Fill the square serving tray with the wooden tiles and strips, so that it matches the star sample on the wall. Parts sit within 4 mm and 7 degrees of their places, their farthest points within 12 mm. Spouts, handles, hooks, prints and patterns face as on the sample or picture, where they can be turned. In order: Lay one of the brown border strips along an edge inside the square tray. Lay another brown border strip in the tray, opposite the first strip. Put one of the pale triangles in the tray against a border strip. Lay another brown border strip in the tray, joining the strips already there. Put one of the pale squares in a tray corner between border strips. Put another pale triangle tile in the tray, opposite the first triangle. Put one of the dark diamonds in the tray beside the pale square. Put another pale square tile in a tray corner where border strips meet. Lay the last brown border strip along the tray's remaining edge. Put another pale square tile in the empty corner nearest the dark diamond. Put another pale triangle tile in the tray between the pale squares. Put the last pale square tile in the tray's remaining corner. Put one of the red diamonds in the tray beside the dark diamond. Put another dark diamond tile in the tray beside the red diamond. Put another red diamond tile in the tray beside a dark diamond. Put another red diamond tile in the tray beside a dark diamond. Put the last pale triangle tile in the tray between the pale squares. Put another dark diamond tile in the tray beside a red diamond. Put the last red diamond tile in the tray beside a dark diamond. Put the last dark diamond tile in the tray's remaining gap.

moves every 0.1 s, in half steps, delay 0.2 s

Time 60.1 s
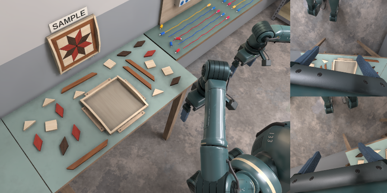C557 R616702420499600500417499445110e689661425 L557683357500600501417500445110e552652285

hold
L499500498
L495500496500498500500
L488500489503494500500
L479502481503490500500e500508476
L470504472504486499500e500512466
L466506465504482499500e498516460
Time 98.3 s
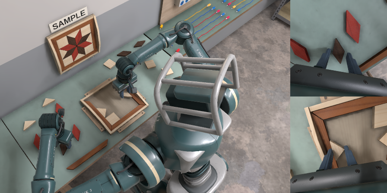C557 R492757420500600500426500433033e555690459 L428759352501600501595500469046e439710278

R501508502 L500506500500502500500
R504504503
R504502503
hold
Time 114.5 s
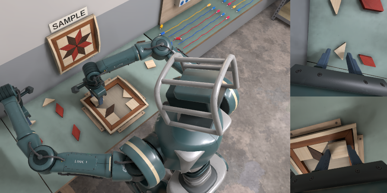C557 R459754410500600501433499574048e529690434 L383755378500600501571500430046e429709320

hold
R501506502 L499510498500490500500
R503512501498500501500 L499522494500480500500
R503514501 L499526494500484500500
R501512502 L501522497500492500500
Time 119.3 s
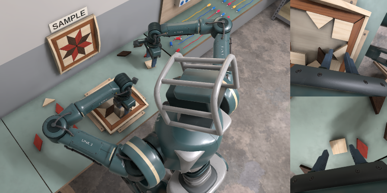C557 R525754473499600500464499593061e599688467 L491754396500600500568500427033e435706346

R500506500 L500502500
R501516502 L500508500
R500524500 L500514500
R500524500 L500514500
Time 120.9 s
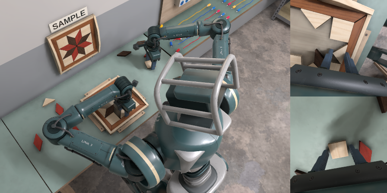C557 R525760473499600500464499593059e598690468 L491758395500600500568500427038e435708346

hold
hold
hold
R500492500500500500492 L500492500
R500478500 L500478500
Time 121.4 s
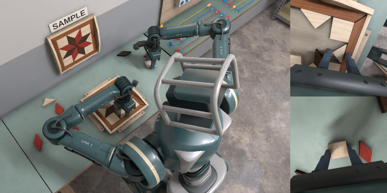C557 R525760473499600500464499593048e598690468 L491758395500600500568500427039e435708346

R493464495500498500500 L492466497500496500500
R480458483500496500500 L479460490500492500500
R464460464499492498500 L458468479500482500507
R447464448500488500500e449470492 L435482468500472500500
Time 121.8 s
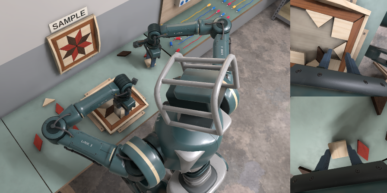C557 R522753471499600500462500593048e598688468 L489751394500600501571500429039e434705344

R428472429500482500500 L413496456500462500500
R414478413500478500500 L397500447500456500500
R405486405500478500500 L386500443500452500500
R403494401500478500500e391486470 L384500442500450500500e498502380
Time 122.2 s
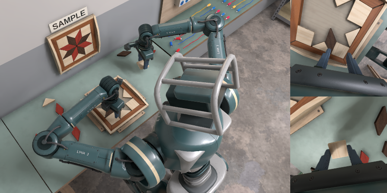C557 R507747455500600500450500587048e583683465 L470750384500600501588500452046e430706325

R409504407500478500500e395492465 L389500444498452501500
R417512416500478500500e406502464 L399500450498456501500
R432520431499482503500e424510469 L417506459498464501500
R446524446499488503500 L436514467500472500500
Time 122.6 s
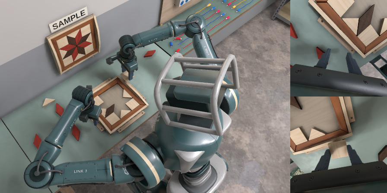C557 R490748439501600501439500579048e561681459 L450750374501600501598500480046e430706303

R463526463500492500500 L457520477500480500500
R477524476500494500500 L471522488501488502500
R487518488 L486516494
L495508498500498500500
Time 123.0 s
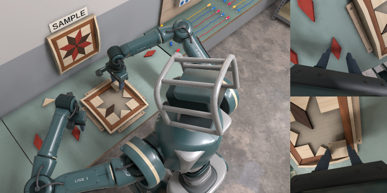C557 R481753430500600501433499574048e551684454 L439754369501600501600500496046e432708295

R500502500 L500502500
hold
hold
hold
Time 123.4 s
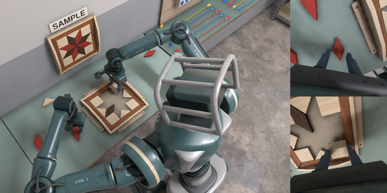C557 R481754429500600501433499574048e550685454 L439755369501600501600500497046e432709294

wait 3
R500506500 L501510502
R498512501499500503500 L500520500
R500514500 L502526499
R500512500 L502522499
R500512500 L500516500
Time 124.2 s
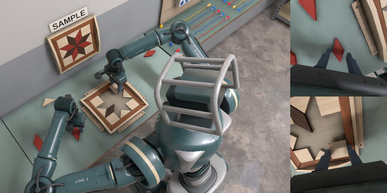C557 R481756430499600500433499574048e550686454 L439758369501600501600500497046e432710294

R499510503 L498510501
R500506504
R502502508 L500502500
hold
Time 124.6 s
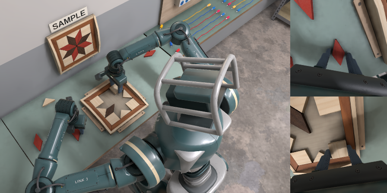C557 R481758430499600500433499574048e550687455 L439760369500600501600500497046e432710294

hold
hold
R500500500500500500510 L500500500500500500481
R500500500500500500506
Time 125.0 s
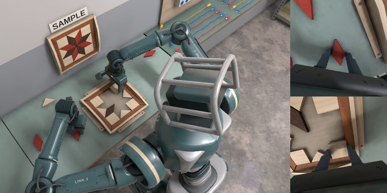C557 R481758431499600500433499574048e551687455 L439760369500600501600500497046e432710294

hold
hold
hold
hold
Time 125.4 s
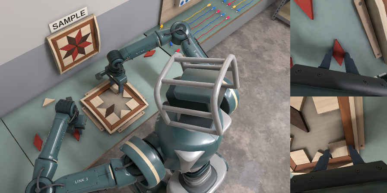C557 R481758431499600500433499574054e551687455 L439760369500600501600500497034e432710294

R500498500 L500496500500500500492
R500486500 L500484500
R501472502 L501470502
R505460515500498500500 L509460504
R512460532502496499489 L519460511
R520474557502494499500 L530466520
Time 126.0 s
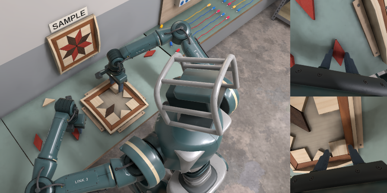C557 R481754431499600500433499574054e552685455 L439756369500600501600500497034e432709295

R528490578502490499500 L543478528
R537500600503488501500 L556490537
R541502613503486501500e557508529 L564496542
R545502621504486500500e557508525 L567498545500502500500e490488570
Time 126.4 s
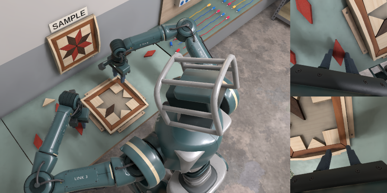C557 R486749444499600501429498570043e561685460 L446750373500600501600500497034e430707303

R544500623504486500500e552512523 L568500546e496486572
R546500622504486500500e548516520 L570500545
R546500622504486500500e538516517 L569500544
R544500623504484500500e533516512 L569500544
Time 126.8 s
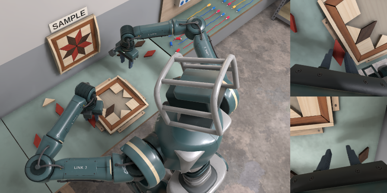C557 R495749469498600504422496563043e572687465 L460750383500600500600500496034e429705317

R542500620504484498500 L566500543
R541502609502486499500 L561500541
R534502595503488501500 L554502536
R529508575504492500500 L543508528
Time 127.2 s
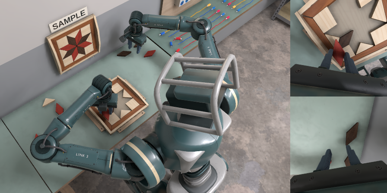C557 R506750496498600506415495553043e577691467 L476750393500600500600500496034e431704333

R520516557504494498500 L530514520
R512520537502496499500 L520518512
R506520521 L513520507
R503512510501498502500 L506514504
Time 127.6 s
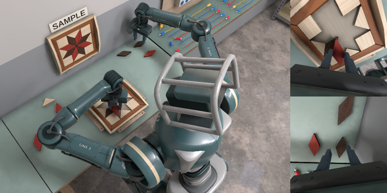C557 R510752509498600507413495549043e577695468 L483752398500600500600500496034e434704342

R502506504
hold
hold
hold
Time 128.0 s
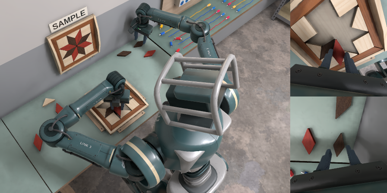C557 R511754511497600507412494548043e577696468 L484754398500600500600500496034e434705343

hold
R500510500 L500506500
R497520499 L500512500
R498526501 L500516500
R498522501 L499512498
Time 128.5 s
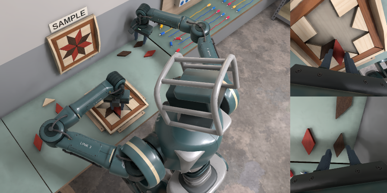C557 R511757511497600507412494548043e577697468 L484756398500600500600500496034e434706343

R500516500 L499510498
R500510500 L500510500
L501508497
R500502500 L500504496
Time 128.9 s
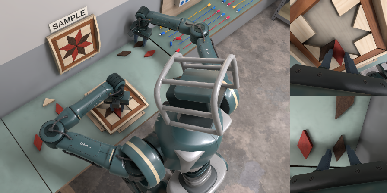C557 R511759511497600507412494548043e577698469 L484758398500600500600500496034e434707342

hold
hold
L502500499
hold
R500500500500500500483 L500500500500500500510
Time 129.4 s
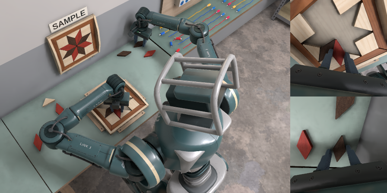C557 R511760511497600507412494548043e577698469 L484758397500600500600500496034e433708342

L500500500500500500506
hold
hold
hold
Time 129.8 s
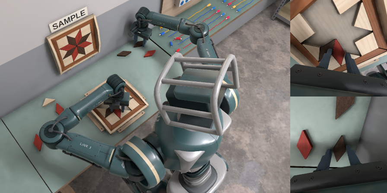C557 R511760511497600507412494548043e577698469 L484758397500600500600500496040e433708342

hold
hold
hold
R500498500500500500492 L500498500
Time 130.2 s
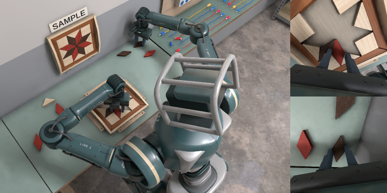C557 R511760511497600507412494548033e577698469 L484758397500600500600500496040e433708342

R500484500 L500486500
R499470498 L497472499
R497460486500504500500 L488462495
R495460469500510500500 L474460488500500500507
R490464445500518500500 L456474480
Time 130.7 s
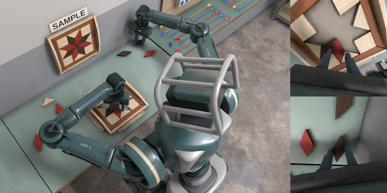C557 R511755510497600507413494549033e577696468 L483753397500600500600500496040e433705341

R485476422499524498500e511470495 L438490471
R481488400497530499500e505468493 L420500462
R477496384497534499500 L408500455500498500500
R478500377498538501500 L404500452
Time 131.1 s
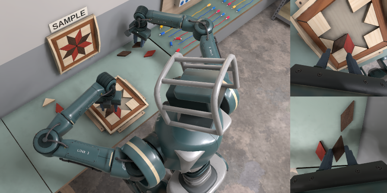C557 R507749491499600507424494564033e579690467 L468750390501600501600499496047e430705329

R476500376498538501500 L402500453e498504411
R476500378497538499500 L404500452e503500418
R476500376497538499500 L402500453498498501500
R478500377500538500500 L402500453
